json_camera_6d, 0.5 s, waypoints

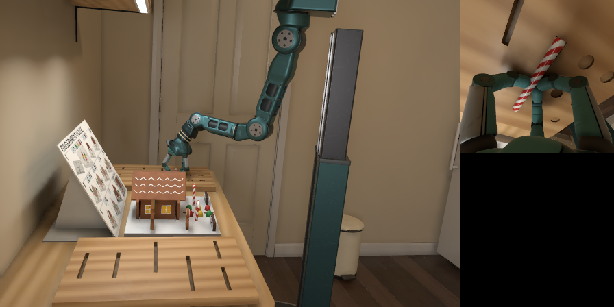R -215 93 1733, -7 97 23, 98 3 17, 9, tips 0 -21 137, 7 4 137, -8 4 137. Base. Camera 513, 7 -97 -22
{"arm": {"position": [-0.215, 0.093, 1.733], "rotation": [-0.162, -0.237, 0.958, 0.984, 0.031, 0.174], "gripper": 0.009, "thumb": [0.000, -0.021, 0.137], "index": [0.007, 0.004, 0.137], "middle": [-0.008, 0.004, 0.137]}, "base": [0.000, 0.000, 0.000]}

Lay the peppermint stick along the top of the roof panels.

{"arm": {"position": [-0.215, 0.078, 1.721], "rotation": [-0.206, -0.228, 0.952, 0.976, 0.019, 0.216], "gripper": 0.000, "thumb": [0.000, -0.013, 0.133], "index": [-0.001, -0.001, 0.130], "middle": [0.000, -0.001, 0.130]}, "base": [0.000, 0.000, 0.000]}
